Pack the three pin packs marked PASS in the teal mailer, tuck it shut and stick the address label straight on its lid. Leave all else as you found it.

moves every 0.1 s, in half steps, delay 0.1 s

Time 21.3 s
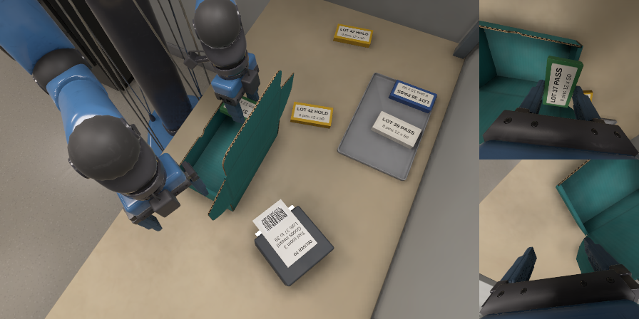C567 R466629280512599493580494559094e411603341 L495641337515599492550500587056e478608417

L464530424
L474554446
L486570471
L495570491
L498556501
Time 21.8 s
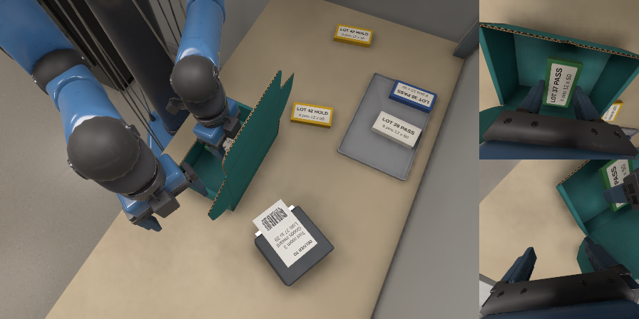C567 R466629280512599493580494559094e411603341 L487654319516598492549499587056e477605404

L498540501
L500528500
L500522500500500500515
L498512501500500500512
hold
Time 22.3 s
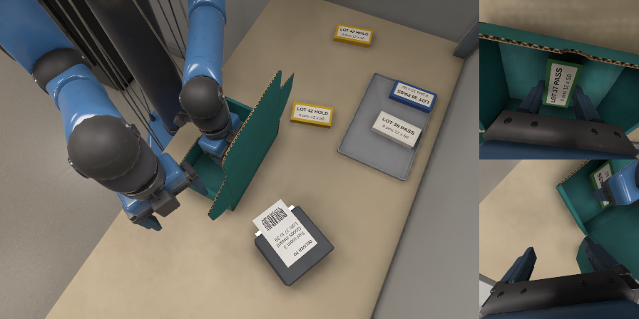C567 R466629280512599493580494559094e411603341 L487664319515598492549499587056e477606404

hold
hold
L500500500
hold
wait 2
L500472500
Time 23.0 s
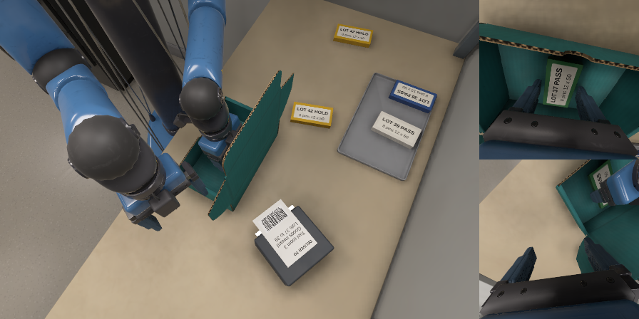C567 R466629280512599493580494559094e411603341 L487664319515598492550500587068e477606404

L501442502
L504422507
L509418516
L524434542
L540456570500500500500
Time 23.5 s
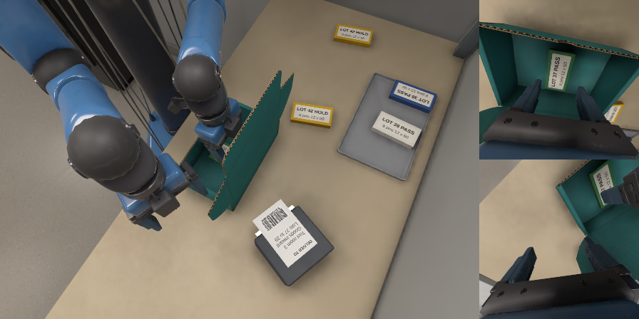C567 R466629280512599493580494559094e411603341 L488649321515598491550500587068e477606405

L551478586
L557492592
L559498591502502499500
L560500590
L565502585
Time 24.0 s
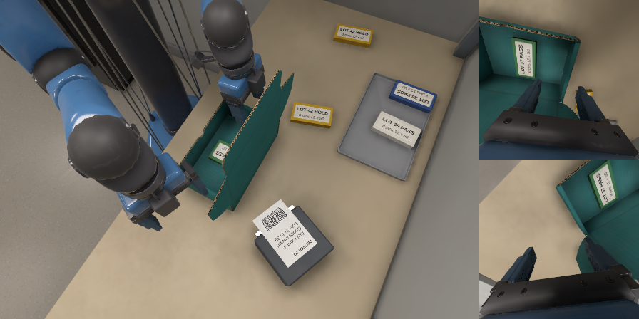C567 R466629280512599493580494559094e411603341 L501642343515598491550501586068e478609423

L569504580
L576506572502502499500
L586508562
L596510540502502499500
L603514515502502499500
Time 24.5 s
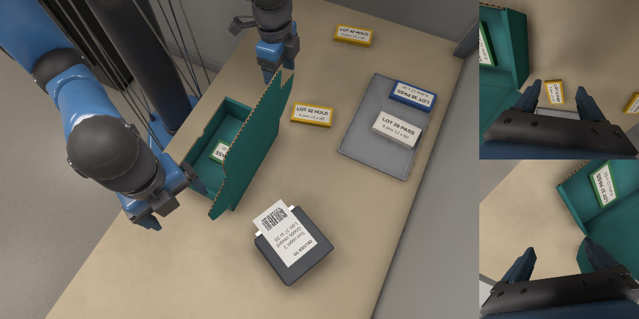C567 R465629280512599493580494559094e411603341 L521643363515599491552500586068e474609434

L604516489501502497500
L602518472
L597518461500502500500
L596516455500502500500
L594514451501502497500
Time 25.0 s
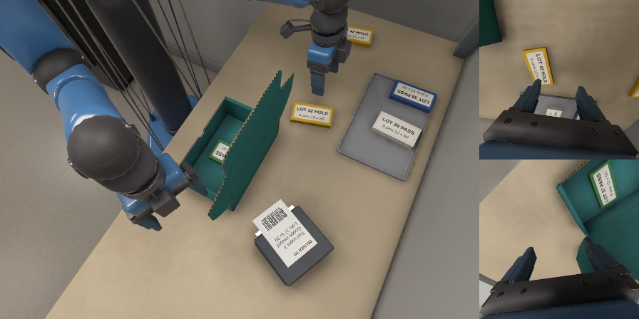C567 R466629280512599493580494559094e411603341 L548648360514599491553500585068e485608421

L592514448
L591514446
L591512446
L591512446499502498500
L588512448
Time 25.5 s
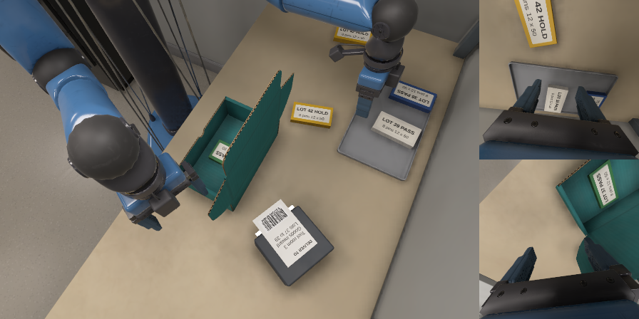C567 R466629280512599493580494559094e411603341 L573652346514599491554500584068e505601404

L575510455
L558506465
L531502482
hold
L500498500
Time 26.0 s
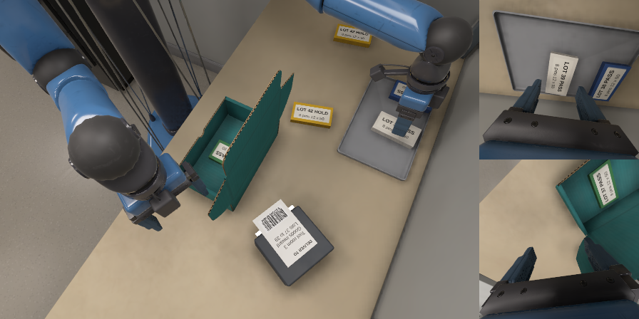C567 R466629280512599493580494559094e411603341 L590654335515599491555500584068e521589392

hold
L502502499
L502520499500502500500
L502536499
L501540497
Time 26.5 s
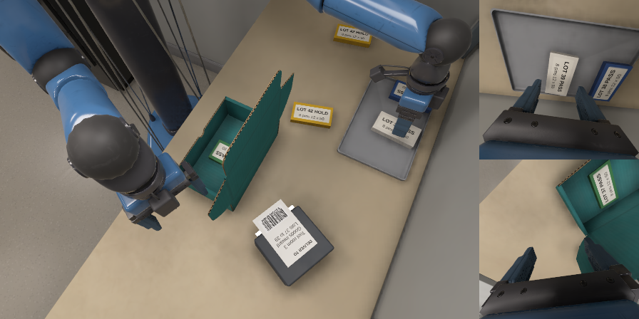C567 R465629280512599493580494559094e411603341 L590656335515598491555500583068e521588392

L499536498498500501500
L498530501
L501524502
L500512500
hold
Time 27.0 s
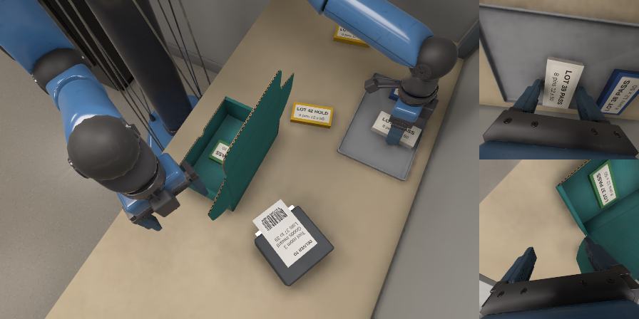C567 R466629280512599493580494559094e411603341 L591665335514598490556500583068e523586391

hold
L498500501500500500476
hold
hold
hold
hold
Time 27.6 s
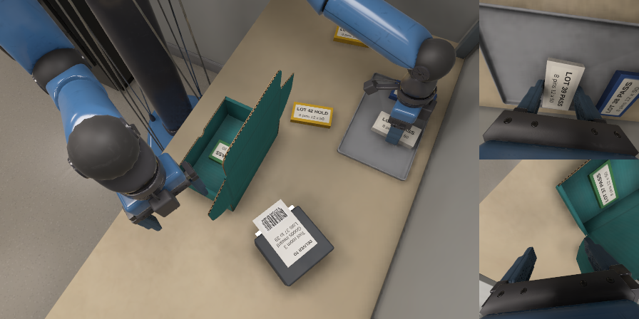C567 R466629280512599493580494559094e411603341 L590666335514598490556500583056e523586391

hold
L500496500
L500482500
L502462499
L502442499
L499430503
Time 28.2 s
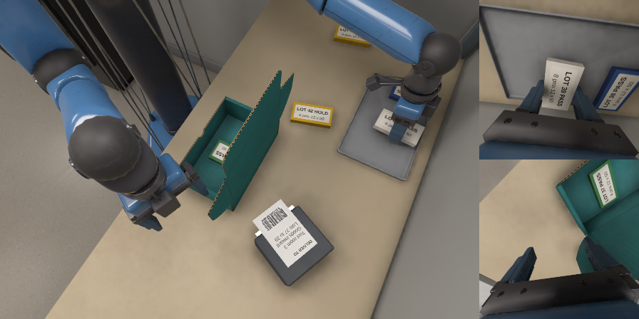C567 R466629280512599493580494559094e411603341 L591661335514598490556500583056e522587391

L499434503
L500448500
L500470500
hold
hold
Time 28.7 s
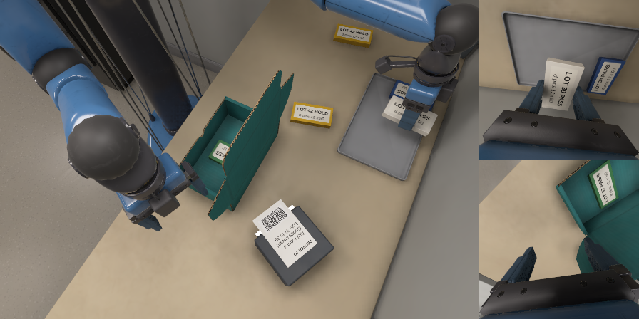C567 R466629280512599493580494559094e411603341 L591648335514598490556500583056e521589393

hold
L475494517
L448492534
L425492550
L414490556
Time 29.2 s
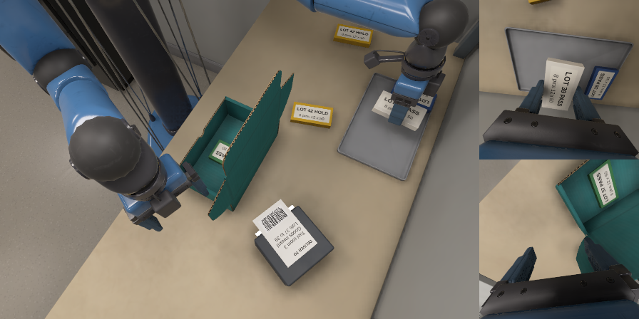C567 R466629280512599493580494559094e411603341 L584648340515598490556500583056e516593396

L406492558
L405494556501498502500
L406496553
L404496550500498500500
L402494546
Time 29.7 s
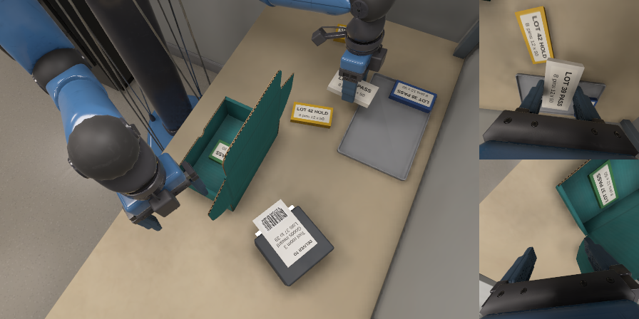C567 R466629280512599493580494559094e411603341 L556646356515598490554500584056e491607416

L398494544501498502500
L396494536
L393494526500498500500
L391494511500498500500
L392494497
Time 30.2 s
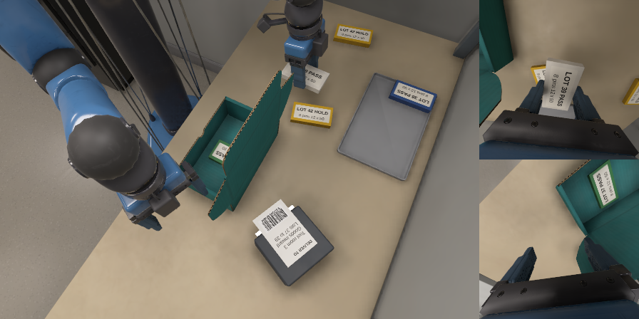C567 R466629280512599493580494559094e411603340 L530644364515598490553500585056e477609430

L396494479501498502500
L401494460
L411494440499498503500
L421494425
L430492413498498501500
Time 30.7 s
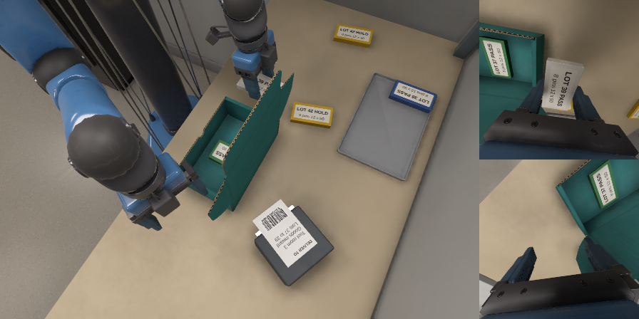C567 R466629280512599493580494559094e411603341 L504643354515598491551500586056e475609434

L439492408
L447492403
L453496400
L461512407498498501500
L468532419
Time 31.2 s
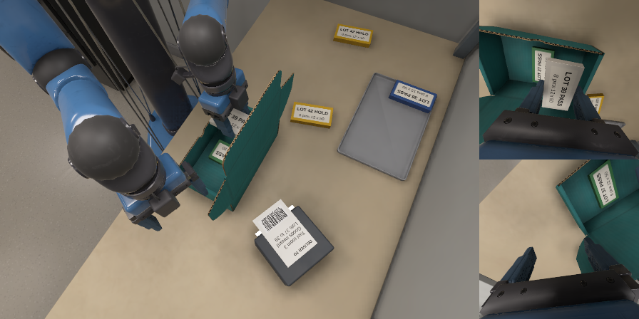C567 R466629280512599493580494559094e411603341 L490643329515598491550500586056e478608413

L480556449
L493568479
L498558497
L498540501
L498528501
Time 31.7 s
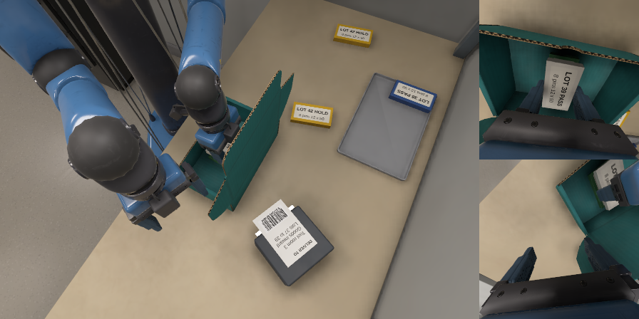C567 R466629280512599493580494559094e411603341 L487658320515598491550501587056e477606405

L498522501500500500515
L500512500500500500512
hold
hold
hold
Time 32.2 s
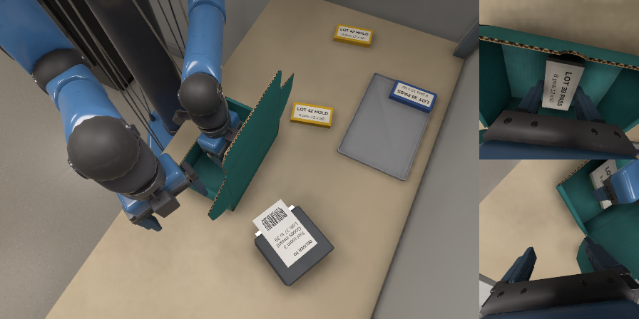C567 R466629280512599493580494559094e411603341 L487662320515598491550501587065e477606405

hold
hold
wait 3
L500502500
hold
hold
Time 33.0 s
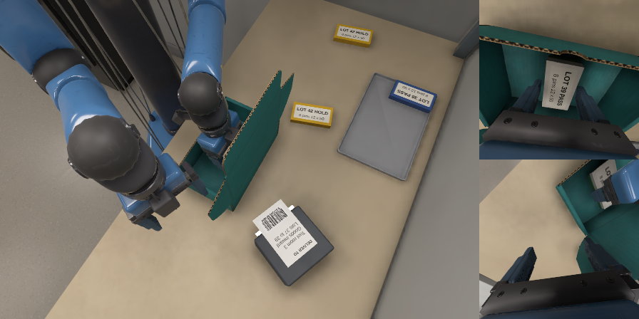C567 R466629280512599493580494559094e411603341 L487662320515598491550501587068e477606405

hold
L500470500
L501438502
L506422515
L514420533
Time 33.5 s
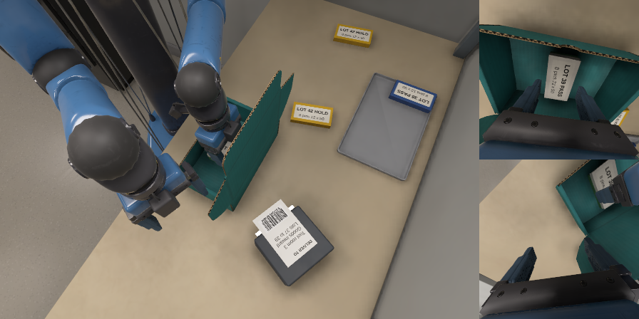C567 R466629280512599493580494559094e411603341 L487653320515598490550501587068e477606405

L528442562
L545472587
L553490597
L559498595
L565502594
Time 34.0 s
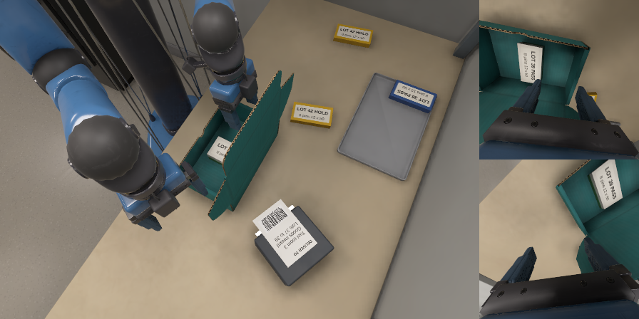C567 R466629280512599493580494559094e411603341 L497642340515598490550501587068e478609419

L571504588
L578506580
L585506569
L594508559
L600510551
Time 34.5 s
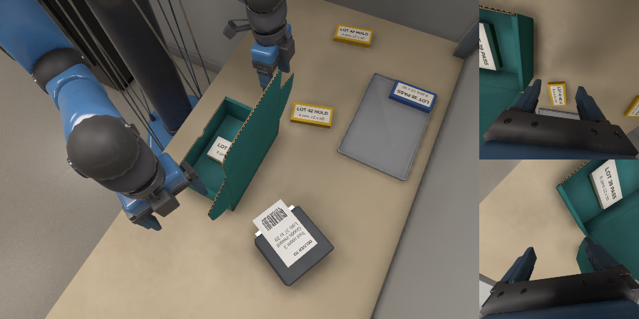C567 R465629280512599493580494559094e411603341 L518643361514598490550502587068e474609435

L606512536
L609514525
L611514513
L612514503
L611512497
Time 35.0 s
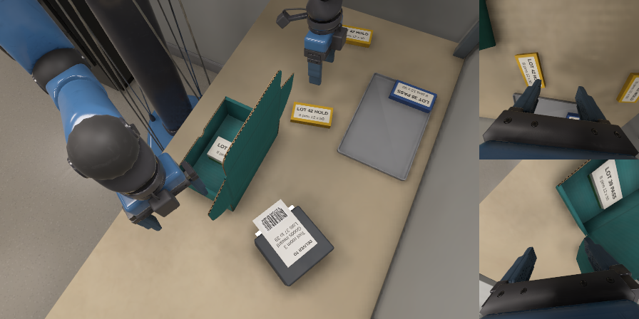C567 R465629280512599493580494559094e411603341 L550647368514599490550501587068e483609425

L611512492
L611512485
L612512482
L611512481
L610512479
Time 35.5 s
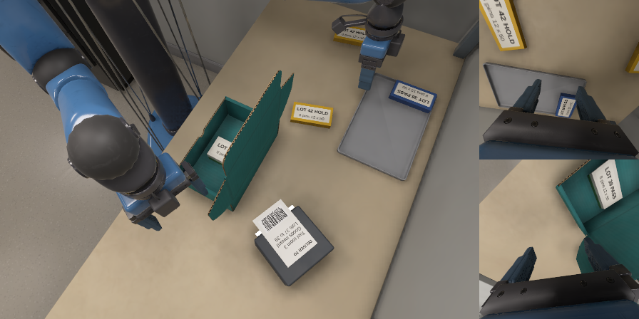C567 R466629280512599493580494559094e411603341 L577650365514599491550501587068e499605415

L609510477
L603508478
L590506484
L569504488
L538502494
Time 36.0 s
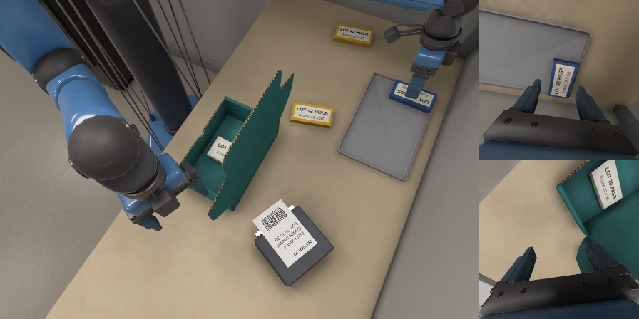C567 R466629280512599493580494559094e411603341 L603653360514599491550501587068e523592404

hold
L500500500
hold
L500502500
L500518500502500499500
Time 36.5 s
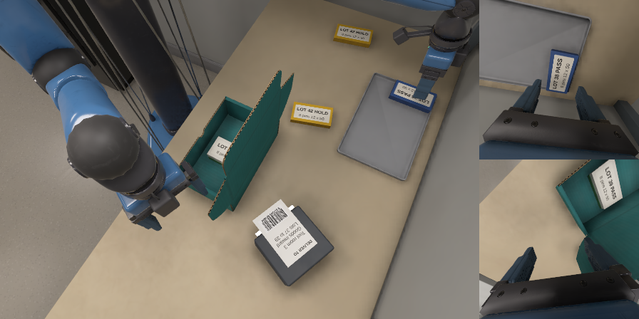C567 R465629280512599493580494559094e411603341 L606653359515598491550501587068e527589403

L500534500
L500538500
L500534500
L498530501
L498522501
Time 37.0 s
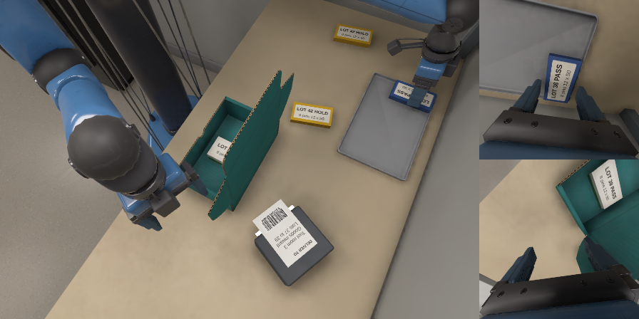C567 R466629280512599493580494559094e411603341 L606662359515598491550500587068e528588402

L498512501
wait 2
L500500500500500500476
hold
L500498500
hold
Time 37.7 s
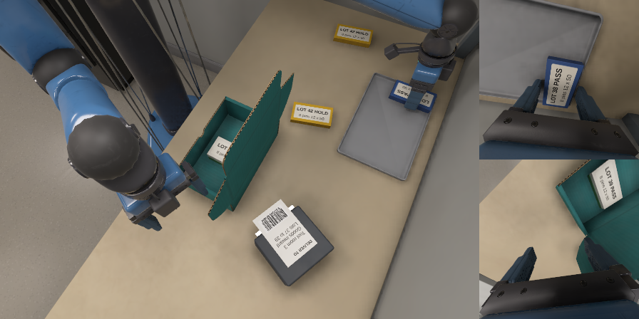C567 R466629280512599493580494559094e411603341 L606664359515598491550500587068e529587401

hold
hold
L500498500
L500482500
L500462500
L500442500
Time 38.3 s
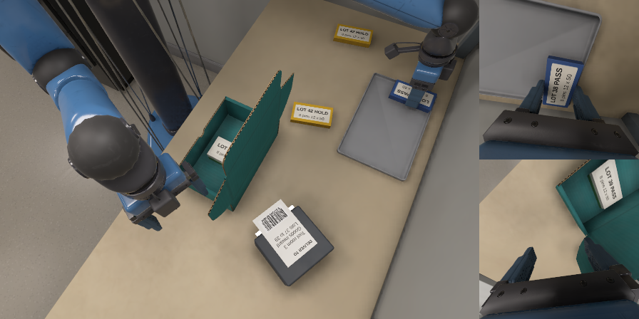C567 R466629280512599493580494559094e411603341 L606663359515598491550500587056e529588402

L498432501
L500434500
L500446500
L500470500
L500490500
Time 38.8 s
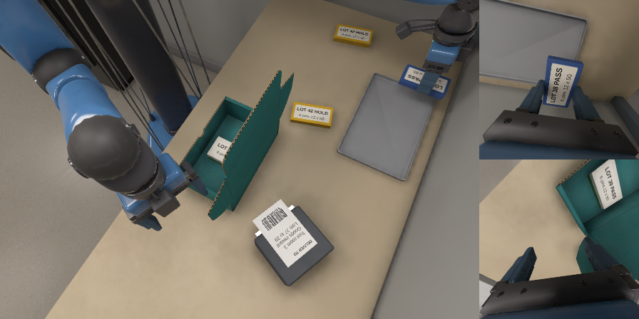C567 R466629280512599493580494559094e411603341 L606648359515598491550500587056e527589403

hold
hold
L469494502
L436494504
L408496509
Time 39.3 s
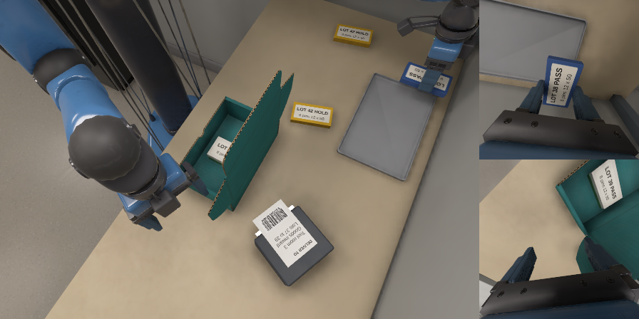C567 R466629280512599493580494559094e411603341 L604647359515598491550500587056e525591403

L396492511
L388494513
L389496515
L389496515
L389494515
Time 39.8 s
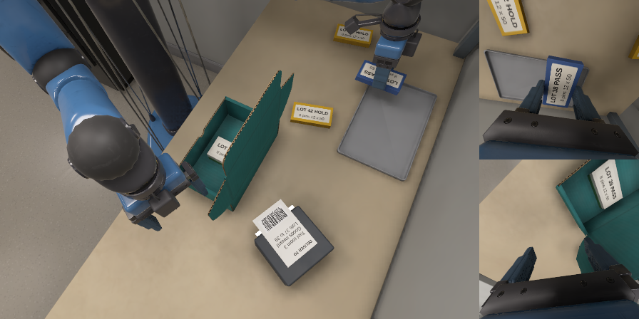C567 R466629280512599493580494559094e411603341 L576646362516598491550500587056e503604412

L387494516
L388494513
L388494509
L387494507
L387494500
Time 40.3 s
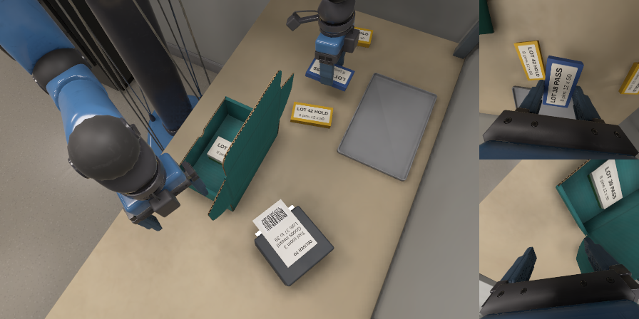C567 R466629280512599493580494559094e411603341 L546644365516598491550500587056e482609424

L388494493
L391494482
L394492471
L399492456
L405492442
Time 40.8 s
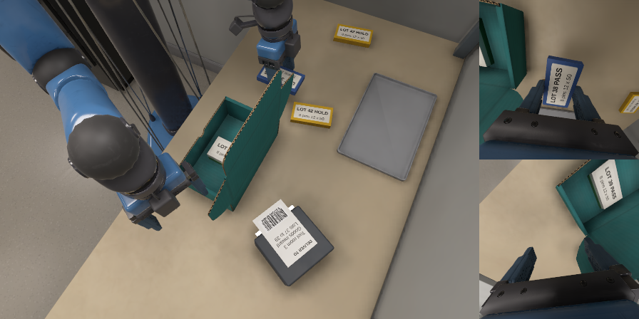C567 R466629280512599493580494559094e411603341 L516643362516598491550499587056e474609436

L416492426
L426492415
L437492405
L445494400
L456500398
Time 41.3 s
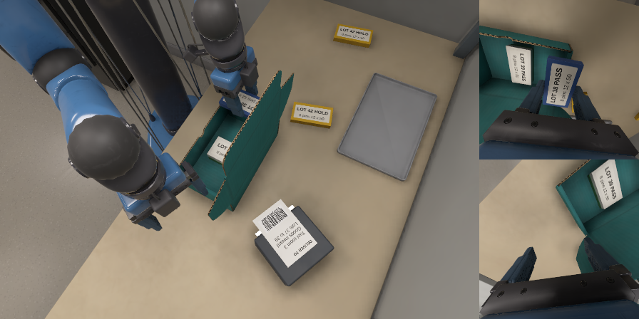C567 R466629280512599493580494559094e411603341 L495641341516598492550499587056e478609422

L465508402
L477534428
L489556456
L496556481
L499542494
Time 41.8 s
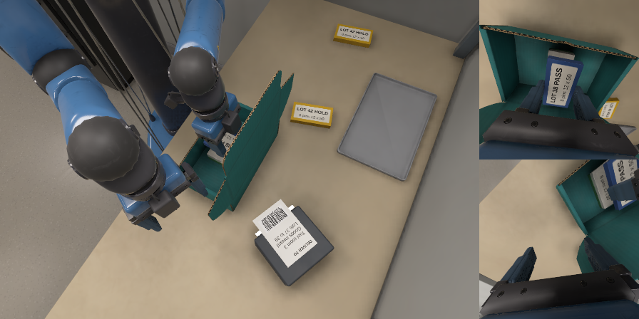C567 R465629280512599493580494559094e411603341 L487649320515598492550499587056e477605404

L498530501
L498524501500500500514
L500512500500500500512
L500502500
hold
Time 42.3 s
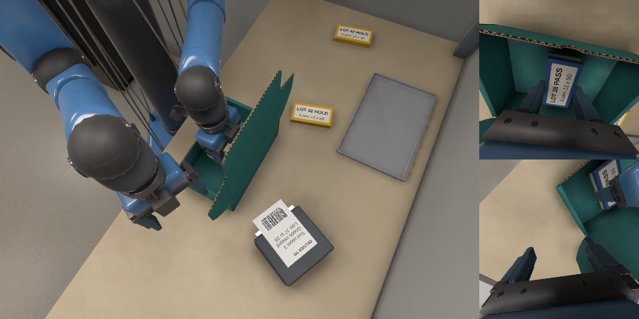C567 R466629280512599493580494559094e411603341 L487657320515598491550500587056e477605404

hold
hold
hold
hold
L500474500
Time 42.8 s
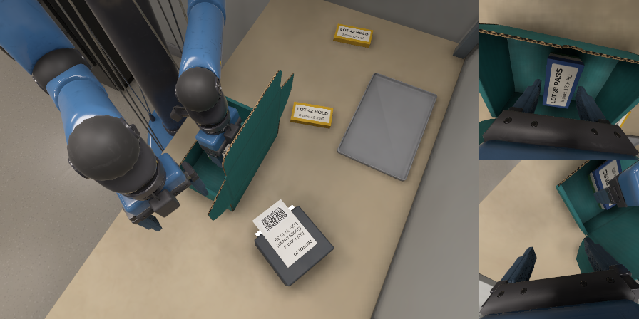C567 R466629280512599493580494559094e411603341 L487657319515598492550500587068e477606404

L500444500
L500422500
L500416500
L500424500
L500440500
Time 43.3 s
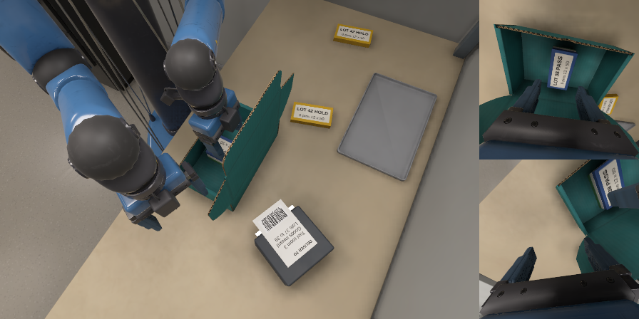C567 R466629280512599493580494559094e411603341 L487640319515598491550500587068e477605402

L500466500
L500488500
hold
hold
hold
B499497504
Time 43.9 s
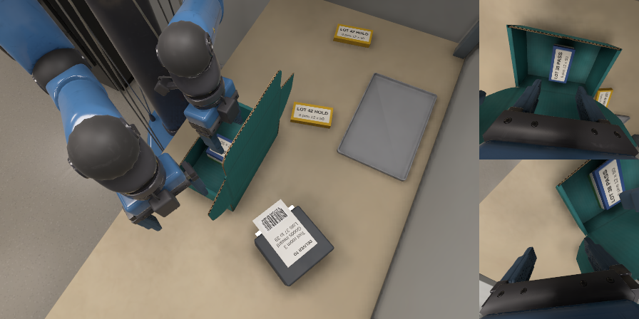C567 R466629280512599493580494559094e411603341 L487634319515598492550500587068e477604399

B497489513
B495479523
B493471531
B491464537
B490459543
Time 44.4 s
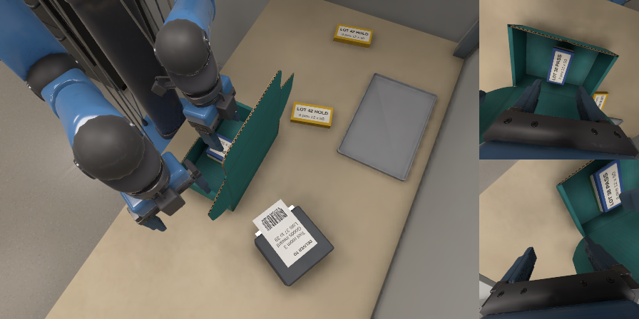C567 R467629280512599494575495565094e408603337 L485634321516599493543500590068e470604400

B490455548
B490453551
B489453552
B489454551
B490457547
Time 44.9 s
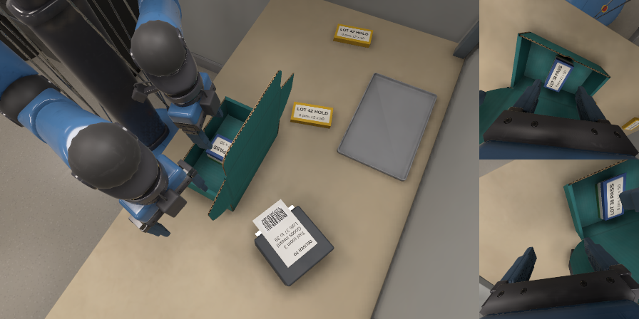C567 R468629280514599497560494580094e398603322 L477634323517598496523500597068e445604397

B491461542
B492467536
B493474529
B495482520
B498490511
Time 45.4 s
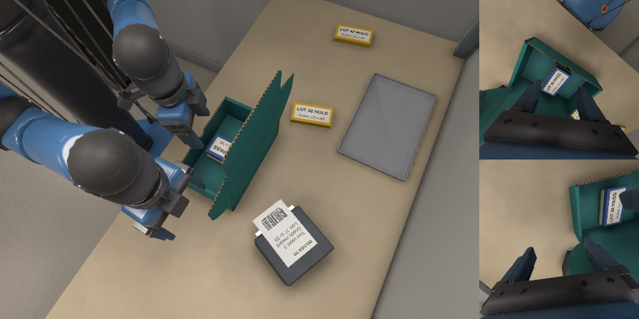C567 R468629279514599499550494586094e395603314 L472634323518598498512499599068e433604394

hold
hold
hold
hold
hold
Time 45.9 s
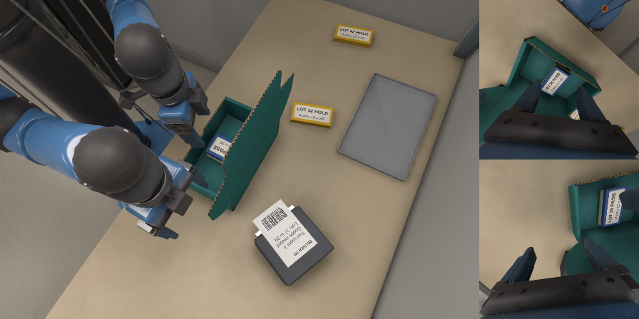C567 R469629280514599499549494587094e395603312 L473634324517598498510500599068e431604393

hold
hold
hold
hold
R493502495508512493470 L510498510491490508496
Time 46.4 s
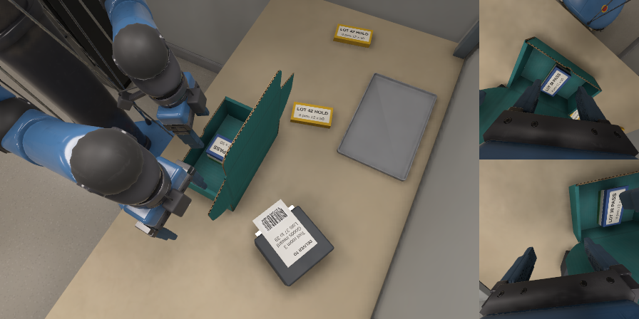C567 R469629279514599499549494587094e395603312 L472634324517598499510500599068e431604393

R483502491516526484500 L518498520478480515500
R480504489524536477500 L524496530469472522500
R481504490530542476500 L525496536462466526506
R484502493535546476500 L527494540460462527500
R490500494535546476500 L528494541460460527500
